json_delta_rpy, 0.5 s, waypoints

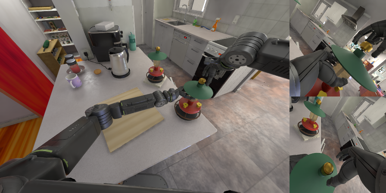R 539 -280 1193, 0 0 -100, 98 -21 0, 64, tips 12 1 105, 20 78 105, 5 77 105, -8 34 55, -18 32 50. L 527 -249 1092, -25 -96 -11, -97 25 -1, 47, tips 15 -10 105, 19 -70 106, 4 -70 105, -10 -70 102, -23 -67 92. Base. Camera 139 -3 1485, 67 4 -74, 6 -100 -1

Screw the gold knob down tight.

{"right": {"position": {"x": 2.3, "y": -0.6, "z": -0.5}, "rotation": {"roll": 0.4, "pitch": 0.1, "yaw": 0.1}, "thumb": {"thumb_x": 0.1, "thumb_y": -0.5, "thumb_z": -0.4}, "index": {"index_x": -0.1, "index_y": -0.4, "index_z": -0.1}, "middle": {"middle_x": -0.1, "middle_y": -0.2, "middle_z": 0.0}, "little": {"little_x": 0.3, "little_y": 0.5, "little_z": -0.3}}, "left": {"position": {"x": 0.4, "y": -0.3, "z": -6.2}, "rotation": {"roll": 0.3, "pitch": 0.3, "yaw": 0.0}, "grip": 0.40, "thumb": {"thumb_x": -3.9, "thumb_y": -23.0, "thumb_z": -4.9}, "index": {"index_x": -1.0, "index_y": 12.3, "index_z": -1.0}, "middle": {"middle_x": -0.3, "middle_y": 7.1, "middle_z": -1.0}, "ring": {"ring_x": 0.0, "ring_y": 2.2, "ring_z": -0.1}, "little": {"little_x": 0.0, "little_y": 0.5, "little_z": 0.0}}, "base": {"forward": -0.3, "left": 0.4, "turn_left": 0.0}}
